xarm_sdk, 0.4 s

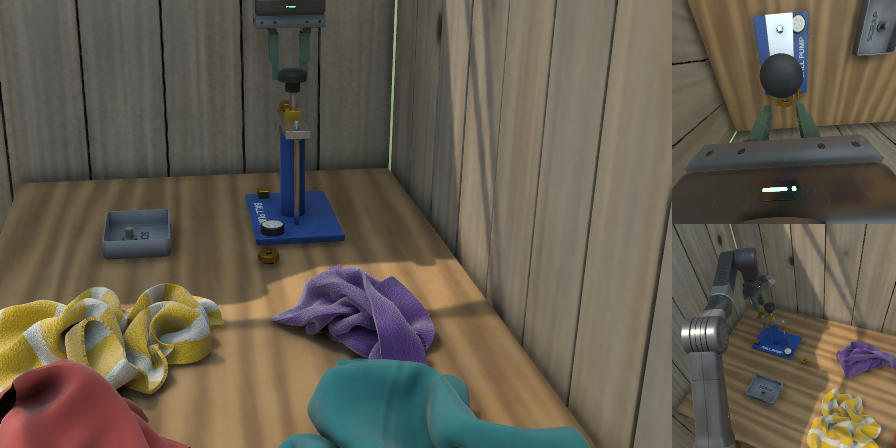R 717 218 241, 0 0 -100, -100 -3 0, 35. Base. Camera 549 -1298 575, 15 92 -37, 99 -16 2
arm.set_servo_cartesian([716.7, 217.8, 241.0, -179.7, -0.1, -88.3])
arm.set_gripper_position(270)
base.move(0.0, 0.0, 0.0)

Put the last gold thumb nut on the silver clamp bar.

arm.set_servo_cartesian([707.1, 174.3, 287.6, -176.0, 0.6, -98.4])
arm.set_gripper_position(293)
base.move(-0.1, -0.1, 0.0)
